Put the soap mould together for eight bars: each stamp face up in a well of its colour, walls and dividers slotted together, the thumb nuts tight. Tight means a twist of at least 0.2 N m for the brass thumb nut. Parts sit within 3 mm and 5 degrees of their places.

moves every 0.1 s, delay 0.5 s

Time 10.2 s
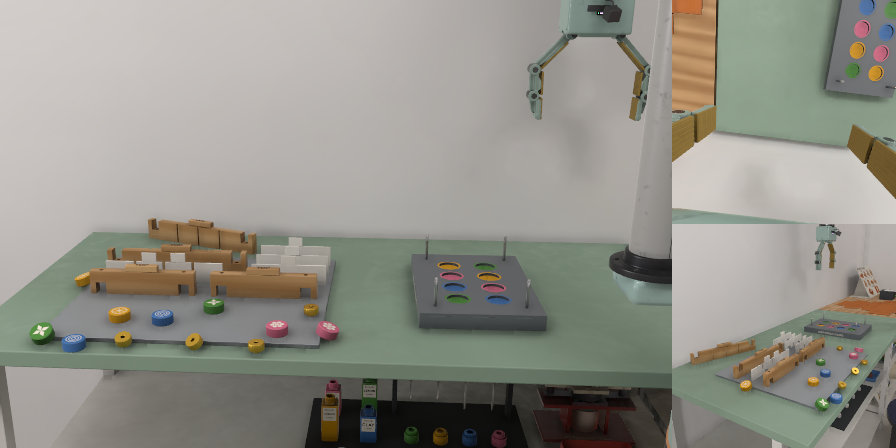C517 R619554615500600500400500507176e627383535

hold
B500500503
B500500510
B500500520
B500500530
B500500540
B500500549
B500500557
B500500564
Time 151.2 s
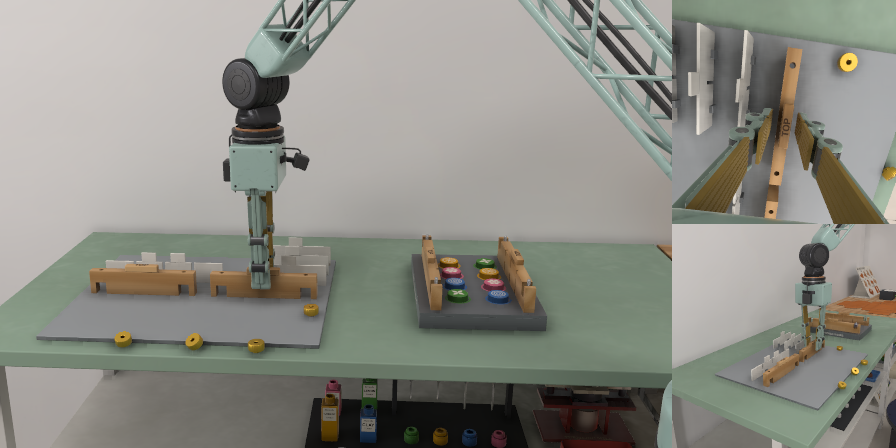C517 R463616567501600499493499400036e535455515

hold
hold
hold
hold
hold
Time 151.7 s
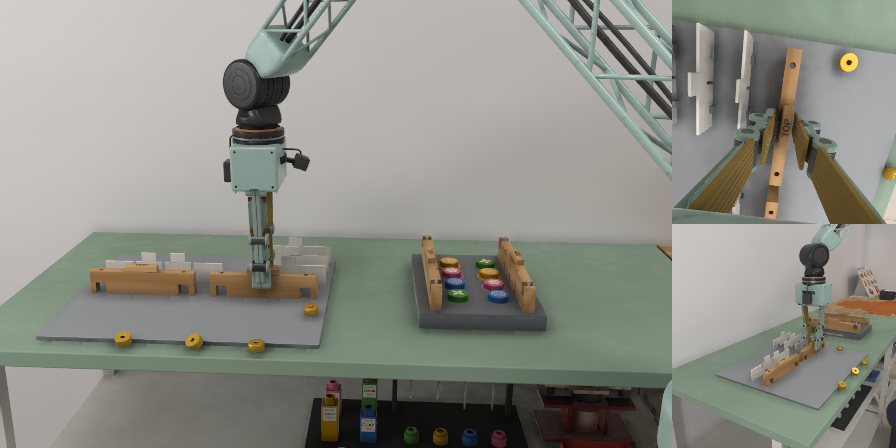C517 R463616567501600499493500400020e535455515

R500494500
R500488500
R500477500
R500469500
R502462499
R505461499
R517465495
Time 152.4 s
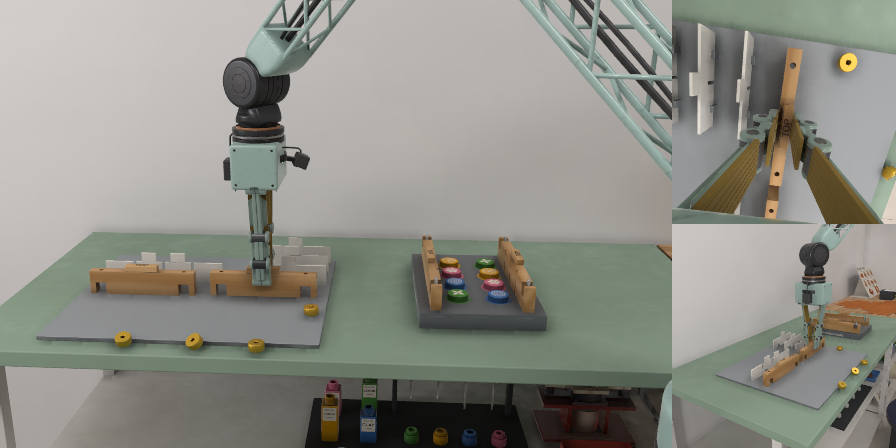C517 R463614567500600500493500400017e536454515

R531472492
R543481489
R550489487
R554495485
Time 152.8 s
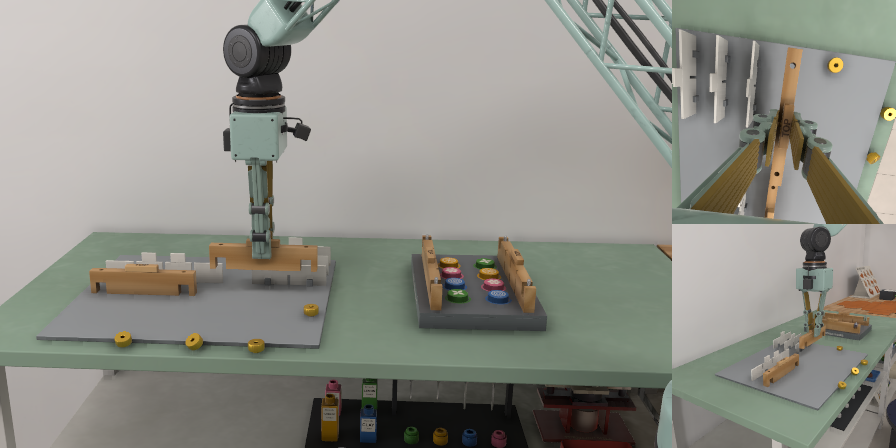C517 R464600567500600500493500400017e541449511

R554497485
R554499486
R554500486
R554500486
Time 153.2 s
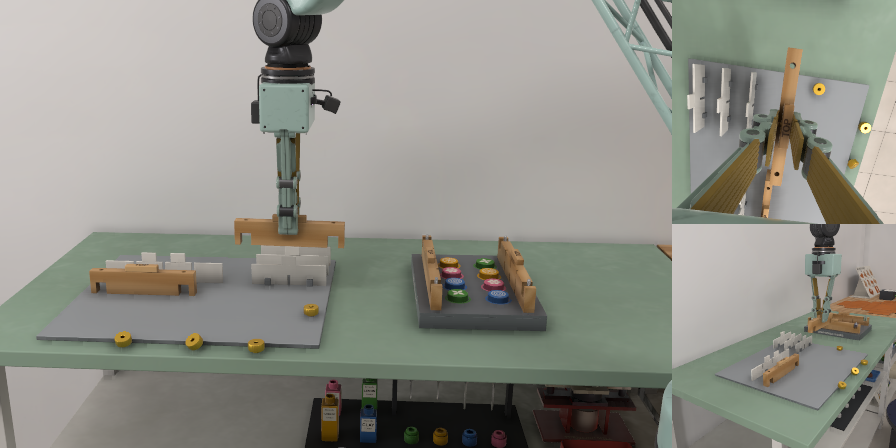C517 R478590563499600500493500400017e553438505

R554499485499499497500
R554499485
R554500485
R554501486
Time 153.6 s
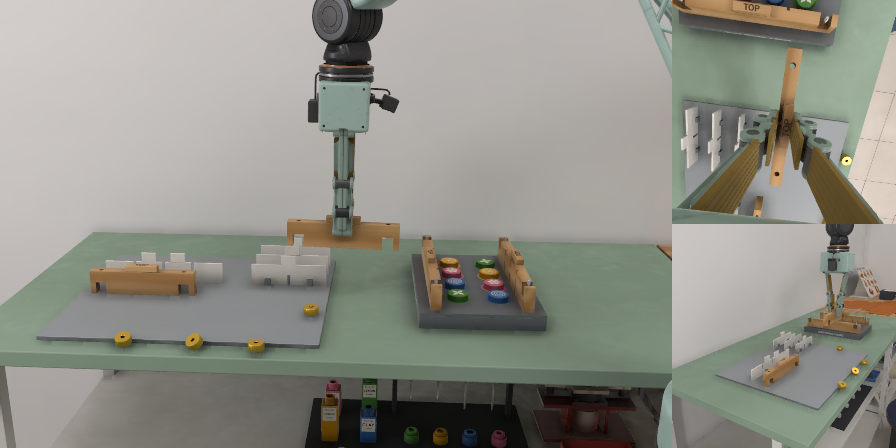C517 R502589557498600500493500400017e569428498

R553502486
R551504486
R546506488
R535511491500499497500
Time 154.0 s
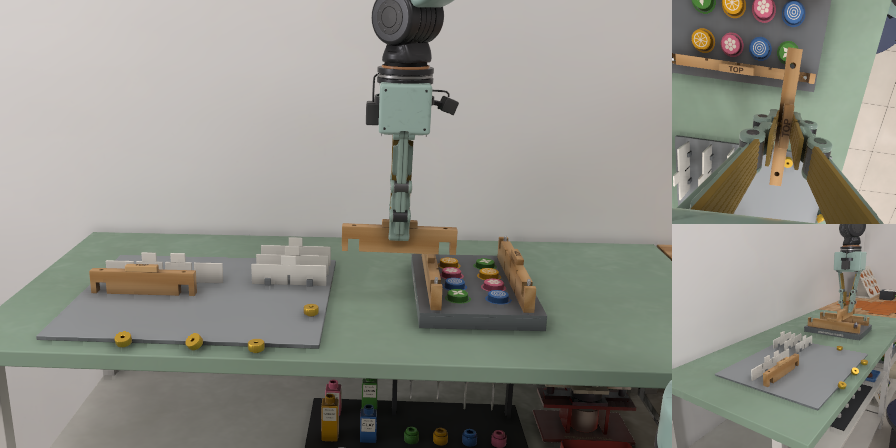C517 R525589550499600500494500400017e584421492

R524514494
R512514497
R504510499
R500505501
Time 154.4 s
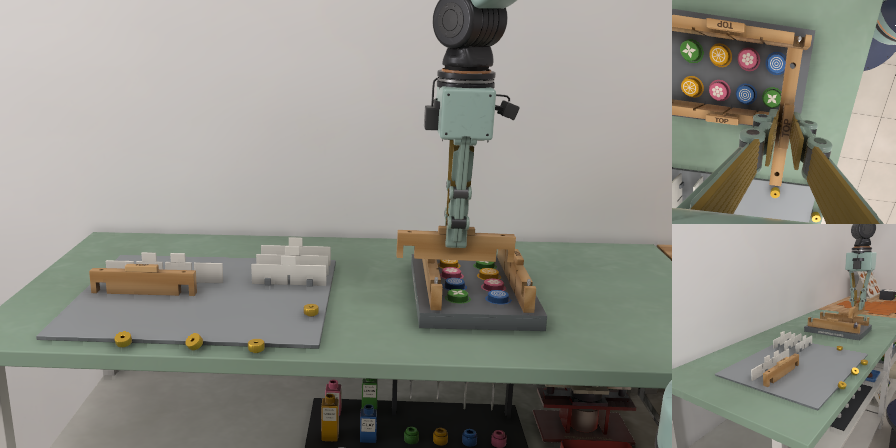C517 R548590544498600500494500400017e597416485

R500501501
hold
hold
hold
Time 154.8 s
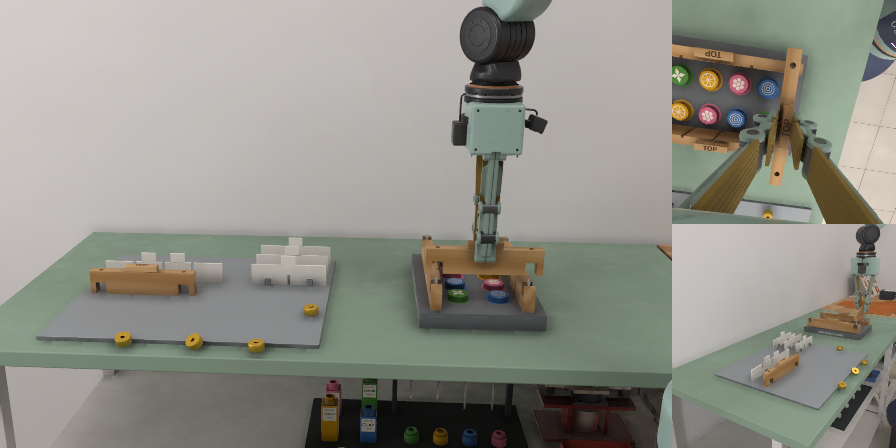C517 R557596542500600500495500400017e600416485

R500501500500501501500
R499502501
R499503501
R500504500
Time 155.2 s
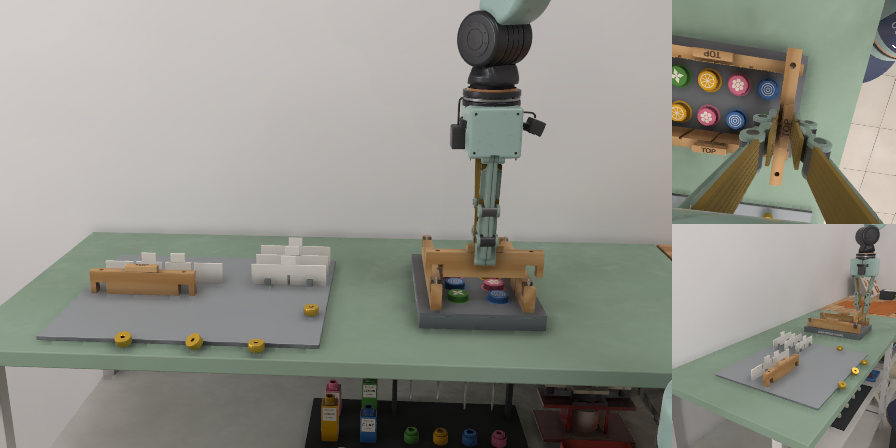C517 R557596542501600500495500400017e598417487

R501505499
R500505499
R500505500
R500505500
R500505500
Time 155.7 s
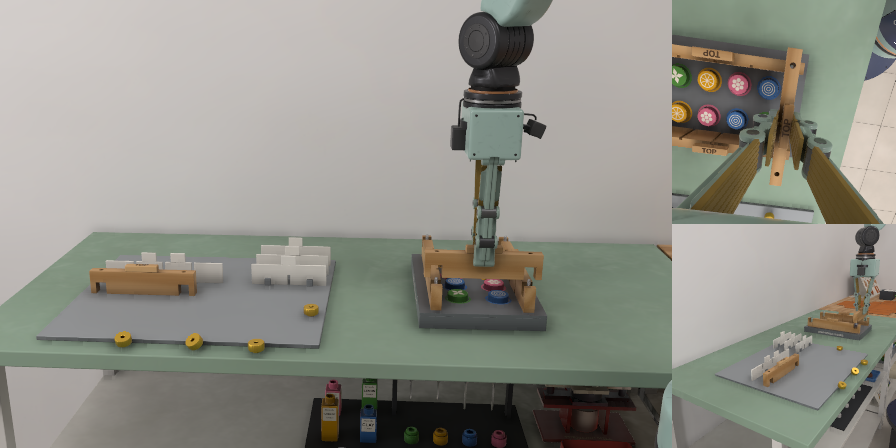C517 R557597542500600500494500400017e598417487

R500505500
R500505500
R500505500
R500505500
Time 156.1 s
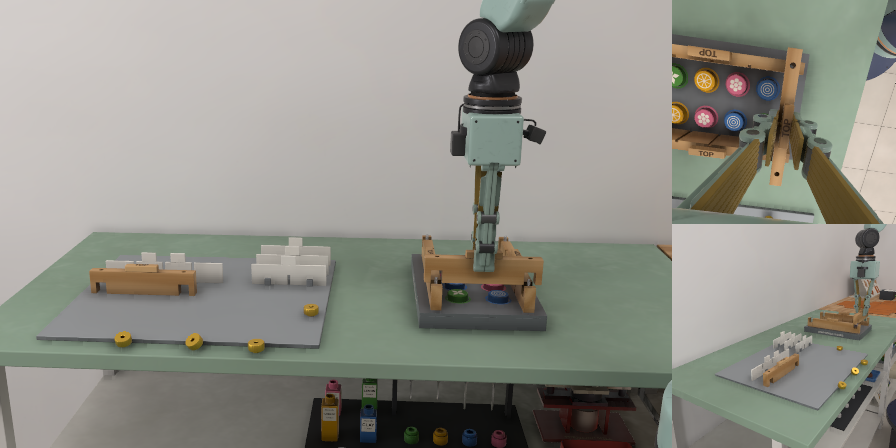C517 R557599542500600500494500400017e597417489

R500505500
R500505500
R500505500
R500505500
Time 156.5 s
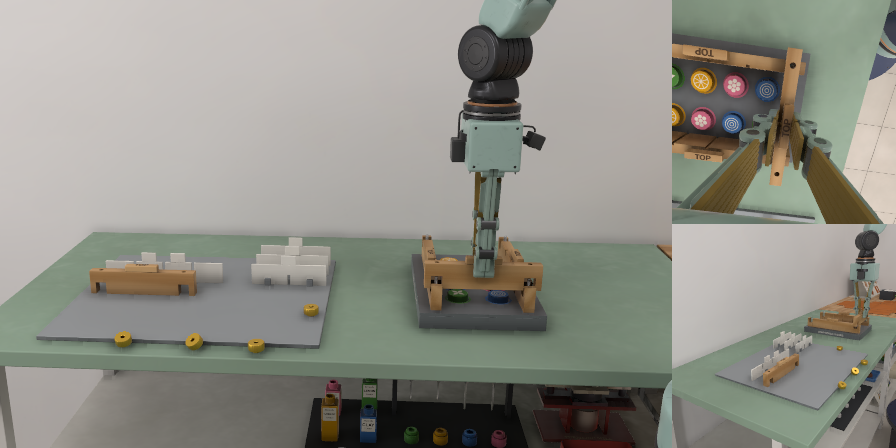C517 R557602542500600500494500400017e595418491

R500505500
R500505500
R500505500
R500505500
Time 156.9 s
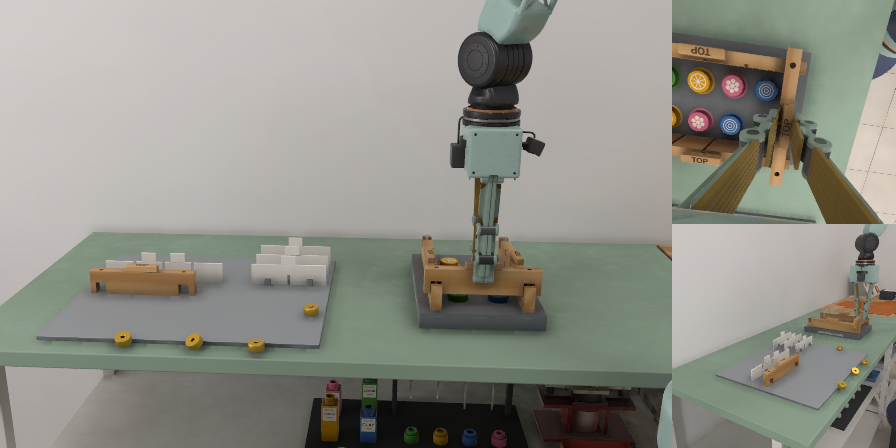C517 R557604542500600500494500400017e594419493

R500505500
R500505500
R500505500
R500505500
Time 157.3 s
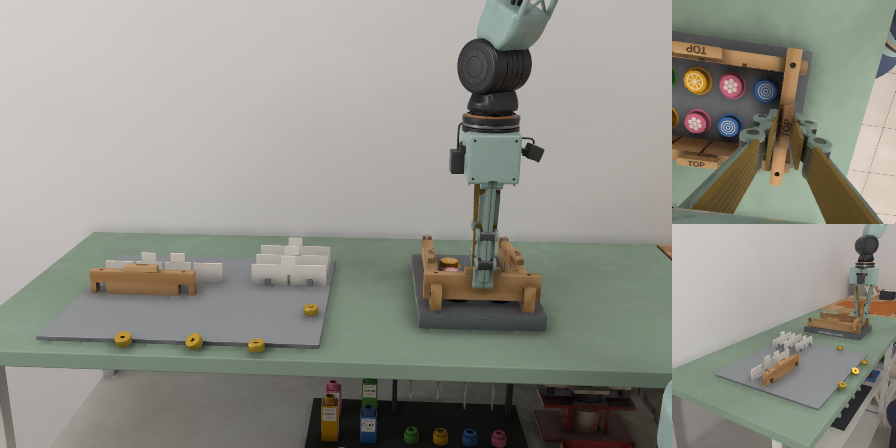C517 R557607542500600500494500400017e592420495

R500505500
hold
R500500500
hold
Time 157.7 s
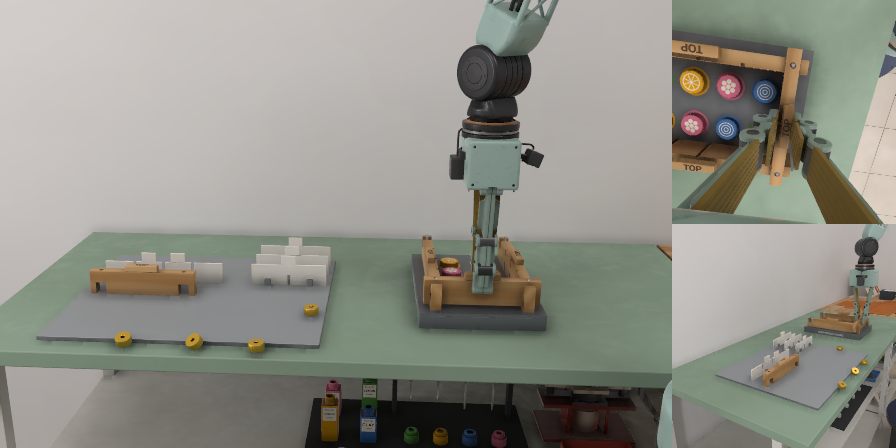C517 R557609542500600500494500400017e591421497

hold
hold
hold
hold
R499500500500500500510
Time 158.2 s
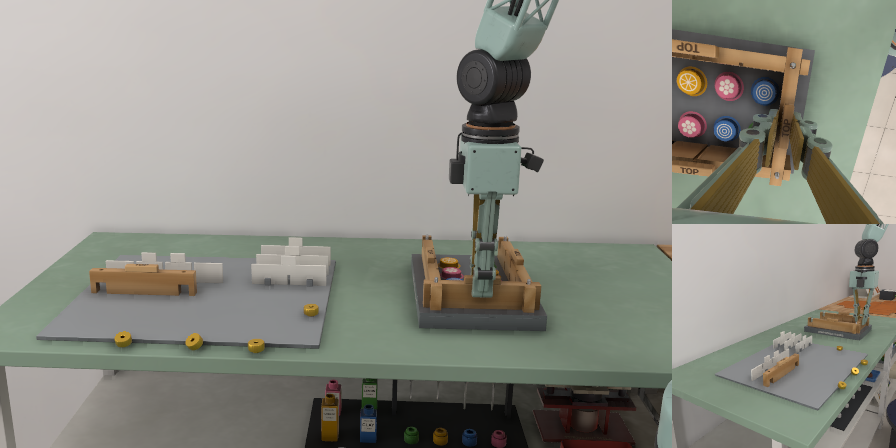C517 R557611542500600500494500400017e590422498

R499500500501500500509
hold
R500500500500500500500
hold
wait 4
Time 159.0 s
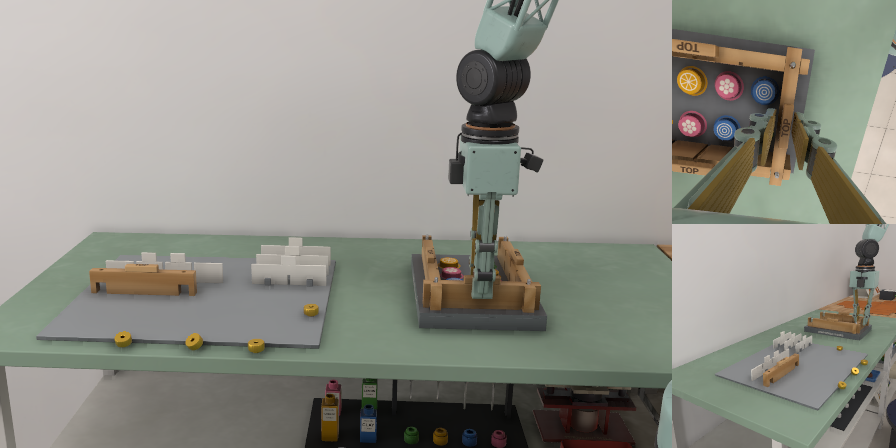C517 R557611542500600501494501400027e590421498

R501499500
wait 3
R500495500
R500488500
R500480500
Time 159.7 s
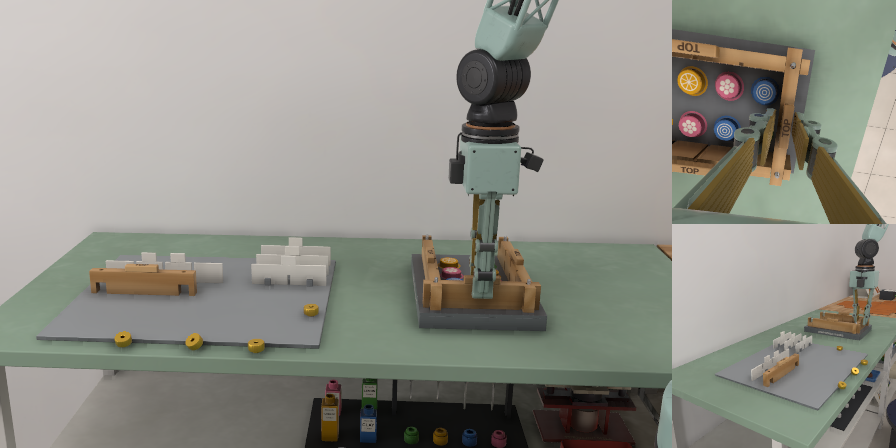C517 R557610542500600500494500400027e590421498

R499475501500500500509
R492475501
R481480503
R465486507
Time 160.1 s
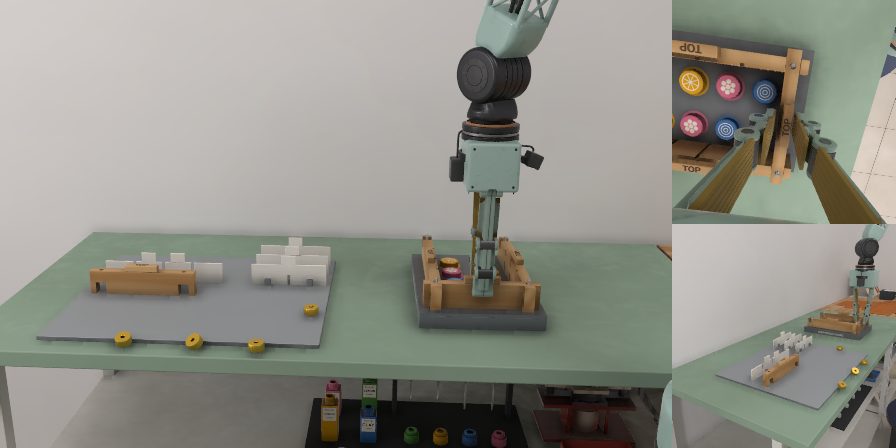C517 R557609542500600500494500400027e591421497

R454491510
R447496511
R445498511
R444500511
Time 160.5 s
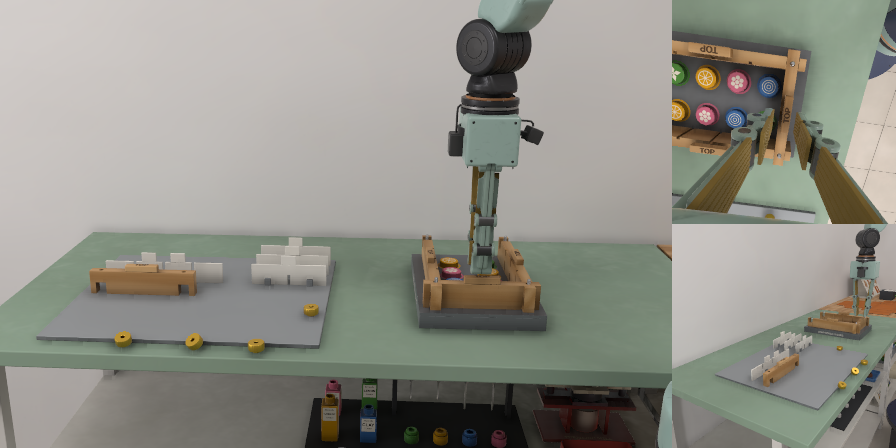C517 R555598543500600501494501400035e596417489

R444501511
R444502510
R444502510
R444501511
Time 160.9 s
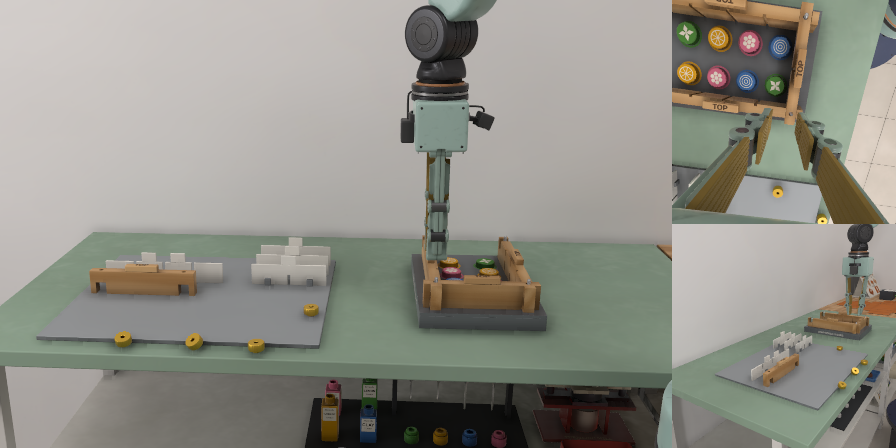C517 R535594547502600501494501400036e588420490

R444501511
R444501511
R444502511
R444502511
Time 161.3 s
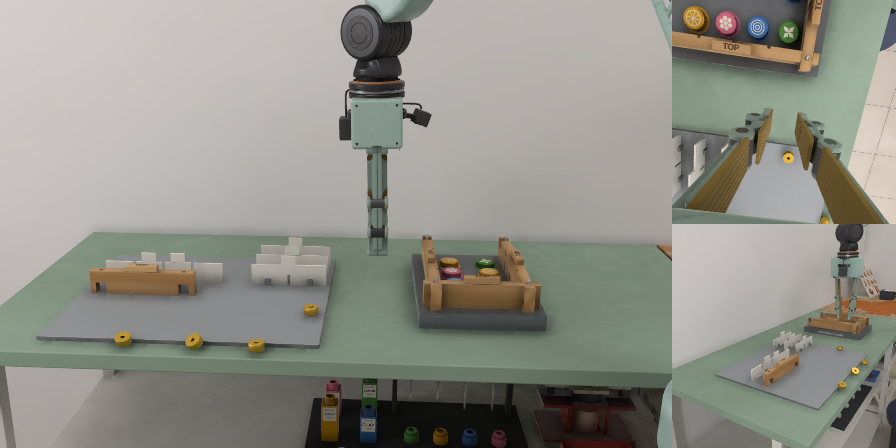C517 R511594551503600500494500400036e574426496

R445502511501501503500
R445501511
R444501511
R444502511
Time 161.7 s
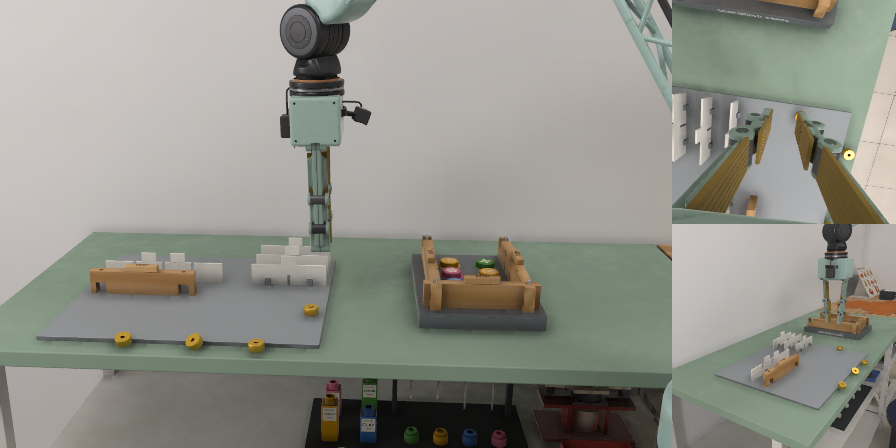C517 R486594556502600500494500400036e559433501

R444502511
R445502511
R444502511
R444504511
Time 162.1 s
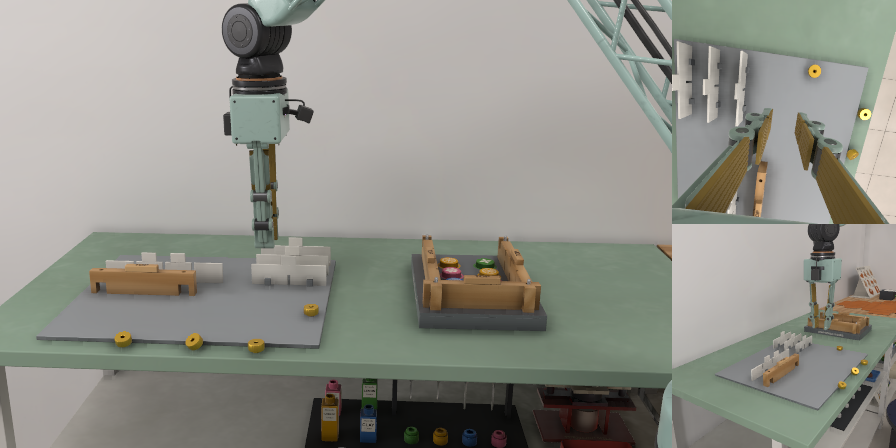C517 R462594560502600500493500400036e545443505

R445506512
R448510511
R454513509
R465518507
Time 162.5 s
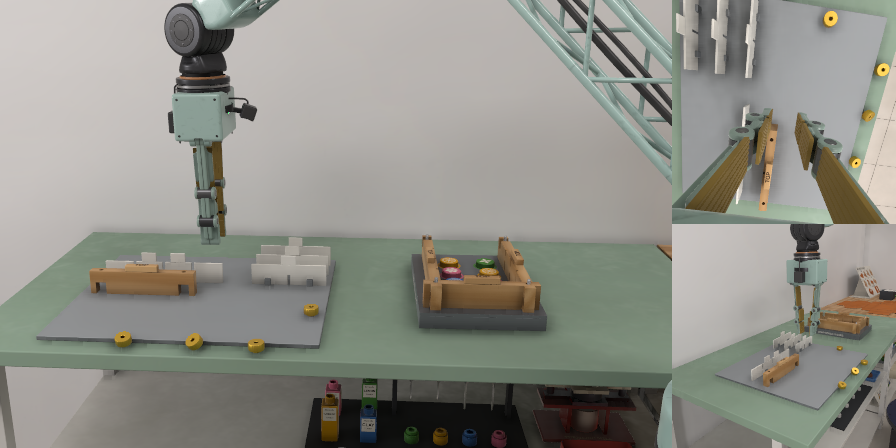C517 R439594565502600500493500400036e530456509

R476520505
R487517503
R495512501
R499506500
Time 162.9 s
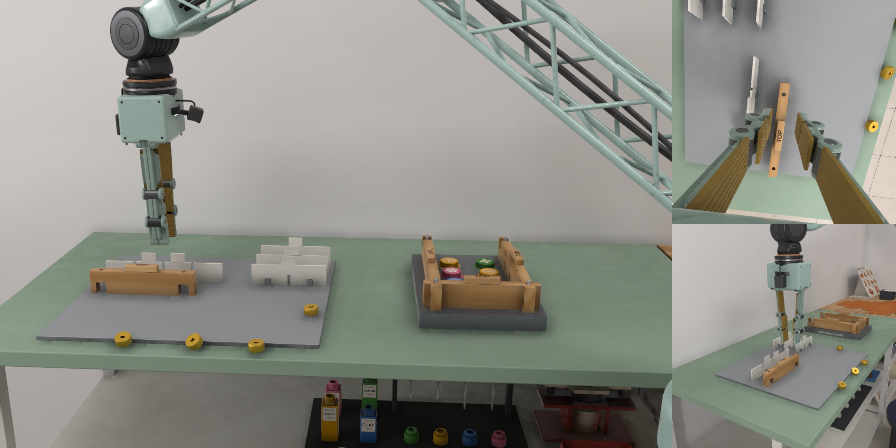C517 R416596569502600500493500400036e514474514

hold
hold
hold
R500503500
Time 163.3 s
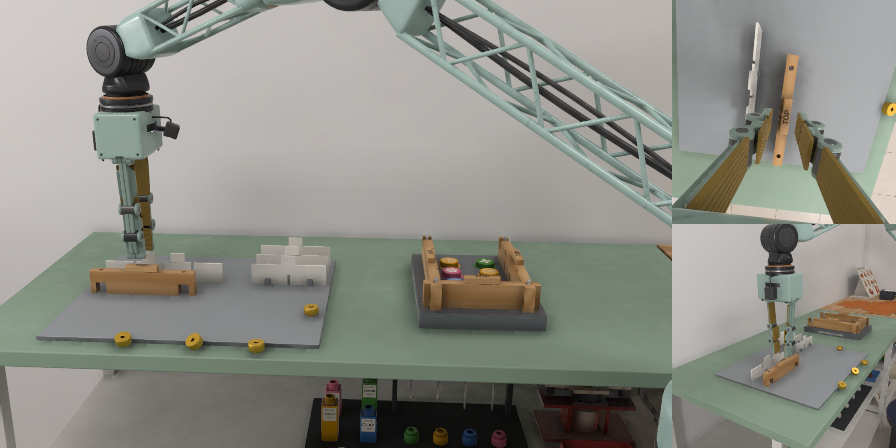C517 R407603571501600500493500400036e506486516

R500508500
R500514500
R500518500
R500519500499500500500
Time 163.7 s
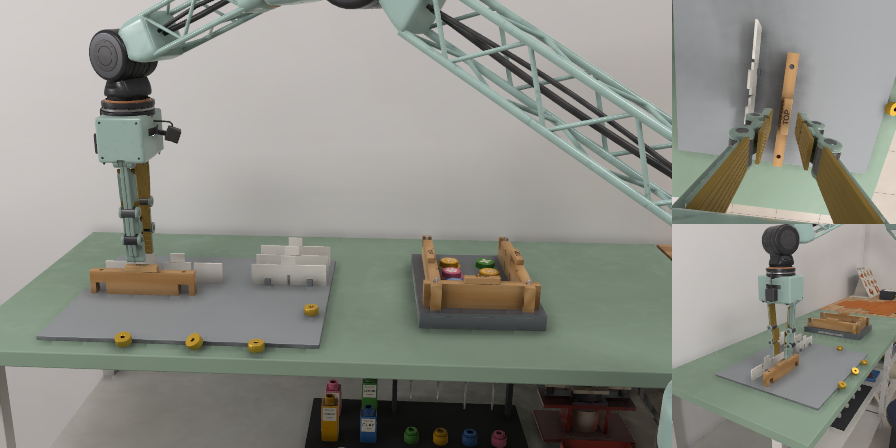C517 R407604571500600501493501400036e506486516

R500518500
R500513500
R501507499
R501502500
